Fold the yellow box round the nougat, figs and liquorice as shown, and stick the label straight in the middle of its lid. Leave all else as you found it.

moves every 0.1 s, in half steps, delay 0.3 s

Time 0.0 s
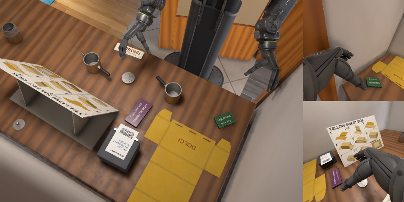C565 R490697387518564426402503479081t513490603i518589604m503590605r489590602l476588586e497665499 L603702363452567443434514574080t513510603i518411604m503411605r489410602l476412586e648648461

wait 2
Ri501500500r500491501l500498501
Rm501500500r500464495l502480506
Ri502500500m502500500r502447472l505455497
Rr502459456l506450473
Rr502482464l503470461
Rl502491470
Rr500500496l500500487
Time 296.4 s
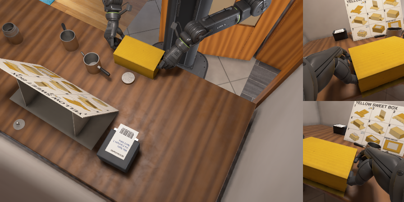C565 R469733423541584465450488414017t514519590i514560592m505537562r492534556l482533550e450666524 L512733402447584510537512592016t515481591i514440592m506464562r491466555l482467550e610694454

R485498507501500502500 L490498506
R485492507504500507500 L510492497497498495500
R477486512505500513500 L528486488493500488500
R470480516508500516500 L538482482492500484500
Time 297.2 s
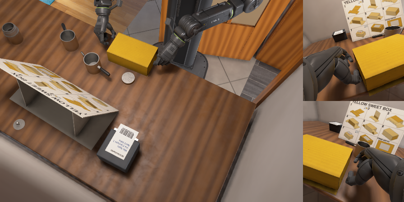C565 R458731428535588469452488413017t514519590i514560592m505537562r492534556l482533550e443658526 L512731403454588506536512593016t514481590i514440592m506464562r491466555l482467550e607694457

hold
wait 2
L502500499
R504500500 L503500498
hold
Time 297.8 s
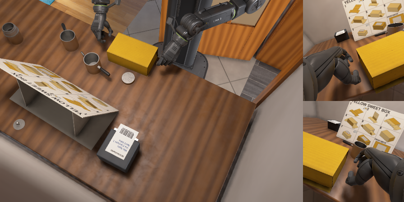C565 R457730429532590470453488413017t514519590i514560592m505537562r492534556l482533550e443657526 L514730402457590505536512592016t514481590i514440592m506464562r491466555l482467550e608694457

hold
L503500501
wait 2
Lt500501501i500499502m500500501
Lt501505507i500493508m499499510
Lt501515513i501482513m498488530
Lt501524512i504476510m499469539
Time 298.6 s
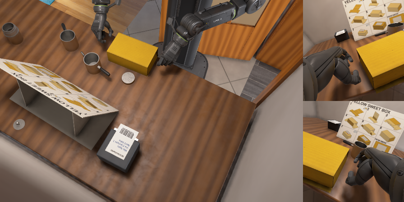C565 R457730429532590470453488413017t514519590i514560592m505537562r492534556l482533550e443657526 L514730402457590505536512592017t514481591i514440592m506464562r491466555l482467550e609694457

Lt499522506i504482504m501452530
Lt498513500i505493500m502461513
Lt498506498i503497499m501476501
Lt499503499
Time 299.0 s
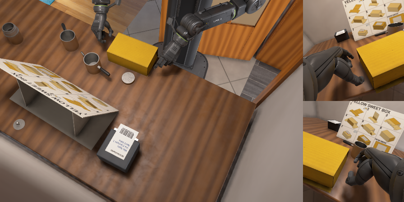C565 R457730429532590470453488413017t514519590i514560592m505537562r492534556l482533550e443657526 L514730402457590505536512592068t514504605i517414605m504434604r491466555l482467550e609694457

hold
Lm500499500
hold
L504492495498500501500t500491501i500504500m500505500
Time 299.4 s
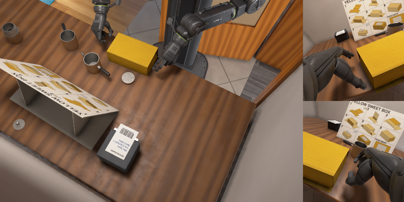C565 R457730429532590470453488413017t514519590i514560592m505537562r492534556l482533550e443657526 L514730402457590505536512592080t512511603i520413605m505410605r491466555l482467550e609694457

L509470488496498500500t500485501i500509500m500510500
L515452475490496499500t500485501i500509500m500512500
L519448458483492499500t500487500i501506499m500512500
L519456442474490499500t500487500i501508499m500512500
L517466427467488499500t500488500i500510500m500512500
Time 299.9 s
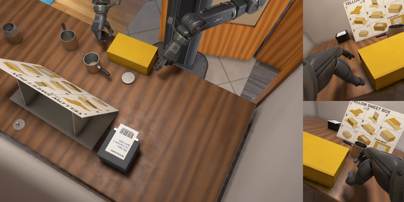C565 R457730429532590470453488413017t514519590i514560592m505537562r492534556l482533550e443657526 L515726400457590502535515592063t513497604i519423606m505420605r491466555l482467550e609694456

L516472418461486498500t500495500i500511500m500512500
L516478414459484497500t500497500i500505500m500505500e485506483
L516478414459484497500t500498500i500505500m500504500e490506471
L515478412459484497500i500502500e492506463
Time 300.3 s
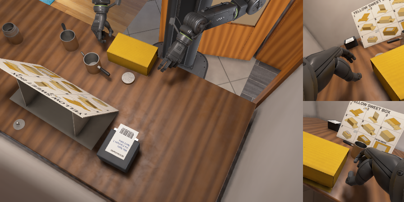C565 R457730429532590470453488413017t514519590i514560592m505537562r492534556l482533550e443657526 L518719388458589484530531590037t513484604i520434606m505435605r491466555l482467550e608694455

L515478412459484497500t500501500i500502500m500501500e488504465
L515480412457484498500t500497499i500503499m500502499e486504462
L515480412457484498500t500499500i500502500m500501500e484504461
L515480412457484498500e484504454
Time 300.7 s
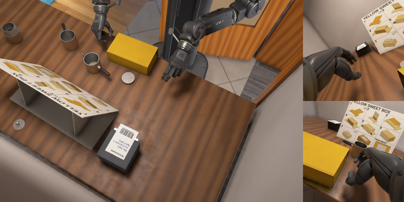C565 R457730429532590470453488413017t514519590i514560592m505537562r492534556l482533550e443657526 L520715372463583458522551583032t513483605i520438606m505439605r491466555l482467550e606695449

L515478412459484497500e483500448
L515478412459484497500e479500445
L517480411459484497500e474498445
L516480409459484497500e473496439
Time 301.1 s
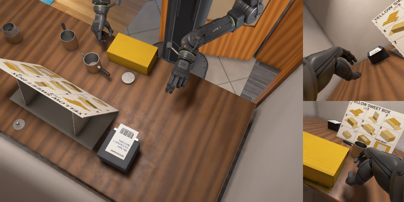C565 R457730429532590470453488413017t514519590i514560592m505537562r492534556l482533550e443657526 L523711356469570436516571569029t513482604i520440606m505440605r491466555l482467550e604696441

L514482422463486497500
L508488451476490498500
L506492478488496500500
hold
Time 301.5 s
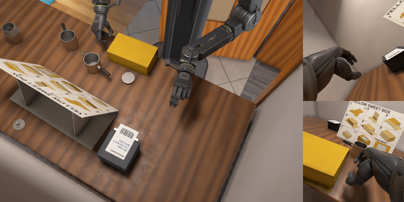C565 R457730429532590470453488413017t514519590i514560592m505537562r492534556l482533550e443657526 L526708340478553418512585551029t513482604i520440606m505440605r491466555l482467550e599695431

hold
hold
hold
hold
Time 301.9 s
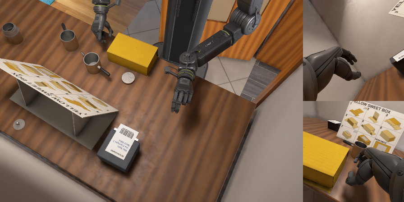C565 R457730429532590470453488413017t514519590i514560592m505537562r492534556l482533550e443657526 L526707336479549415511587547029t513482604i520440606m505440605r491466555l482467550e598695429

R503498501
R503498498501498502500 B500500497
R508498493 B500500494
R510498489500496500500 B501500491
R512498486500494500500 B501500488
R515498479500492500500 B501500485
R518498475500490500500 B502500483
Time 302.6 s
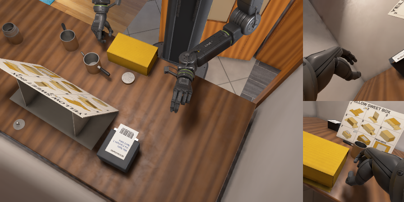C565 R457730429532590470452488413017t514519590i514560592m505537562r492534556l482533550e443657527 L524707337478549415512587547029t513482604i520440606m505440605r491466555l482467550e598695428

R520498474498490501500 B502500481
R520498472498490501500 B501500479
R522498471500490500500 B501500478
R524498469500488500500 B502500478
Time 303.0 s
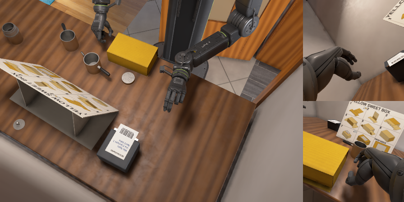C565 R457730429532590470452488413017t514519590i514560592m505537562r492534556l482533550e442659528 L517707337474549417514587546029t513482604i520440606m505440605r491466555l482467550e595695425

R524498469500488500500 B502499479
R522498471500488500500e477506465 B502499479
R521498473499490498500e479504468 B502500480
R520498474500490500500e483506471 B501500482
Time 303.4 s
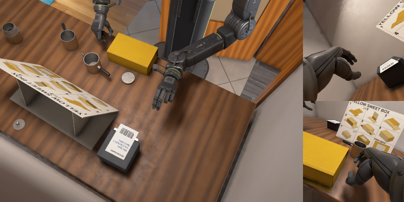C565 R457730429531590470452487413017t514519590i514560592m505537562r492534556l482533550e442661529 L508707339469549418517587545029t513482604i520440606m505440605r491466555l482467550e590695421

R519498477500492500500e487506475 B501500485
R516498481500492500500e489506478 B501500487
R514498485500494500500 B501500489
R509498488 B501500493
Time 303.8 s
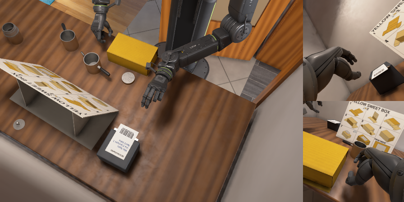C565 R457730429532590470452487413017t514519590i514560592m505537562r492534556l482533550e442662529 L499707341464549420520587544029t513482604i520440606m505440605r491466555l482467550e587695418

R506498494500498500500 B500500497
hold
hold
R503498501
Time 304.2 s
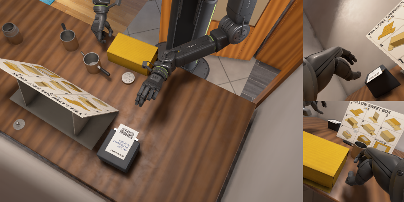C565 R457730428532590470453488413017t514519590i514560592m505537562r492534556l482533550e442663529 L495707342462549421521587544029t513482604i520440606m505440605r491466555l482467550e585694417

hold
hold
L492524484
L482548466
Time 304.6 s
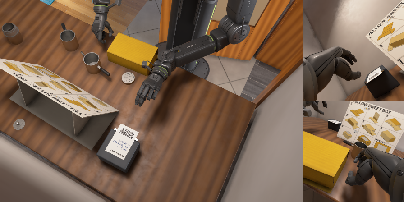C565 R457730428532590470453488413017t514519590i514560592m505537562r492534556l482533550e442663529 L495707342462549421521587544029t513482604i520440606m505440605r491466555l482467550e585694417

L475564454
L473564451500502500500
L474558453
L478548455
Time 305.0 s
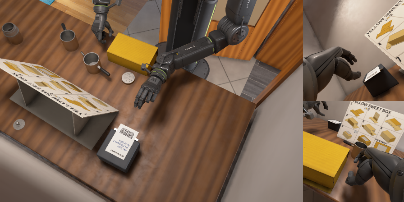C565 R457730428532590470453488413017t514519590i514560592m505537562r492534556l482533550e442663529 L493712339462548421521588544029t513482604i520440606m505440605r491466555l482467550e581693412

L480534458
L482522462
L483514464
L485506467
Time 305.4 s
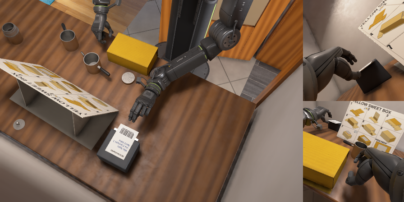C565 R457730428532590470453488413017t514519590i514560592m505537562r492534556l482533550e442663529 L488722330461548421521588543029t513482604i520440606m505440605r491466555l482467550e570689405

L491502477
hold
hold
hold
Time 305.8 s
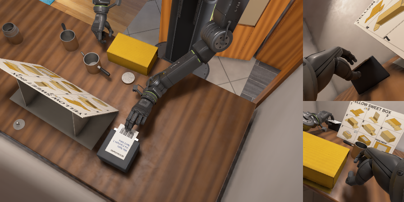C565 R457730428532590470453488413017t514519590i514560592m505537562r492534556l482533550e442663529 L485725324461548422521588543029t513482604i520440606m505440605r491466555l482467550e563686400

hold
L503498501
Lt500498500i500504500m500503500
Lt500495500i500506500m500505500
Li500506500m500505500
Lt500495500i500506500m500505500
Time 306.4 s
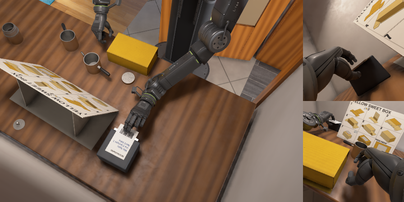C565 R457730428532590470453488413017t514519590i514560592m505537562r492534556l482533550e442663529 L485725323461548422522587543029t513482604i520440606m505440605r491466555l482467550e563686400

Lt500496500i500506500m500505500
Lt500496500i500506500m500505500
Lt500496500i500507500m500505500
Lt500495500i500507500m500505500
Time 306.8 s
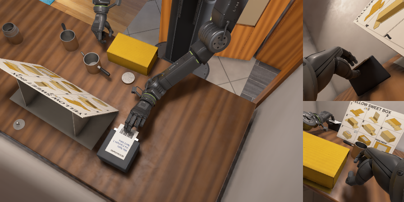C565 R457730428532590470453488413017t514519590i514560592m505537562r492534556l482533550e442663529 L485725323461549422522587543016t513476605i520448606m505446605r491466555l482467550e563686400

Lt500495500i500506499m500505500
Lt500495500i499502499m500506500
Lt500495500i499501499m500505500
Lt500497500i499502499m500501499
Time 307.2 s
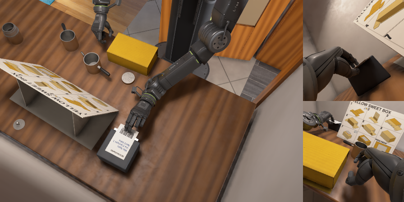C565 R457730428532590470453488413017t514519590i514560592m505537562r492534556l482533550e442663529 L485724323461548422521588543005t513471605i521454607m505453606r491466555l482467550e563686400

Lt500494497i499506498m500504497l500500499
L502500499t501489495i498509497m500507495r500500498l500500498
Lt501486494i498510496m499509495l501500498
Li498509497r500500497l501500498
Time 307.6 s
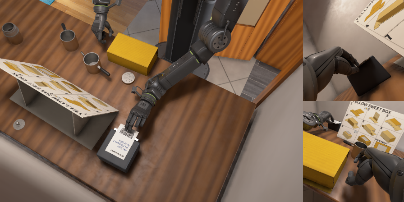C565 R457730428532590470453488413017t514519590i514560592m505537562r492534556l482533550e442663529 L485724323461548422521588543001t513468605i520455606m505454606r491466555l482467550e563686400

Ll501500498
L503494501r500500498
L503480501r500500498l500500498
L504464502
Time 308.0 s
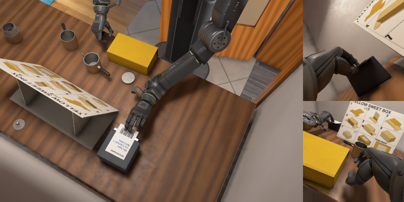C565 R457730428532590470453488413017t514519590i514560592m505537562r492534556l482533550e442663529 L485724323461548422521588543000t513467604i521457606m504455605r491467552l482467547e563685400

L503452505m500506498r500500498l500500498
L507440508
L507430512r500499498l500499498
L509424511
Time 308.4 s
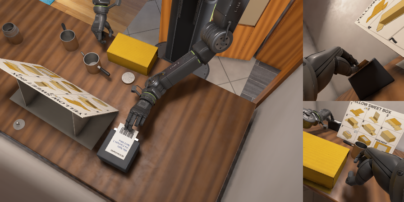C565 R457730428532590470453488413017t514519590i514560592m505537562r492534556l482533550e442663529 L485720323461549422522587544000t513466604i521458605m504457604r492467550l482467545e566687401

L509418511
L510410513e531508512
L512406516m500505497r500499499l500499499e535502496
L510420517e533496485
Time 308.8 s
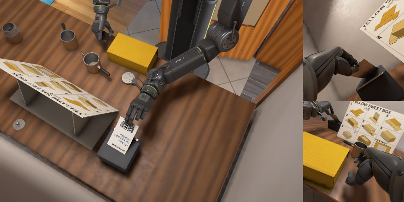C565 R457730428532590470453488413017t514519590i514560592m505537562r492534556l482533550e442663529 L486707325461549422522587544000t513466604i521458605m504457605r492466548l482466543e573690404

L507452512
hold
hold
Lr500499499
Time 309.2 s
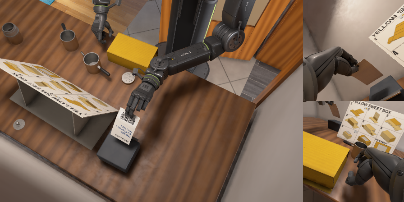C565 R457730428532590470453488413017t514519590i514560592m505537562r492534556l482533550e442663529 L487694327461549422522587544000t513466604i521458605m504457605r492465547l481465543e578690403

hold
hold
hold
hold
